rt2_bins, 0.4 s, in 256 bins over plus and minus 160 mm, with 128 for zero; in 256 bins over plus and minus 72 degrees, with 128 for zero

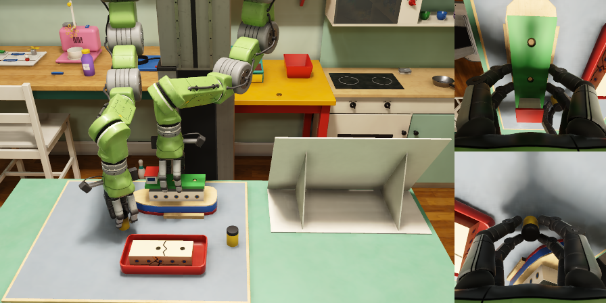R 539 -152 823, 0 -1 -100, -85 -53 0, 24, tips 18 -20 147, 18 20 146, -18 20 146, -18 -20 146. L 447 -26 876, 0 0 -100, 100 1 0, 52, tips 19 34 146, 18 -34 146, -18 -34 146, -18 34 147. Base. Camera 1451 144 1585, -85 -2 -52, -2 100 0

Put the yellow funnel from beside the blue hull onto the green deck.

0 128 128 128 128 128 128 203 128 128 128 128 128 128 128 128 128 128 128 128 128 128 124 128 128 128 179 128 128 128 128 128 128 128 128 128 128 128 128 128 128 128
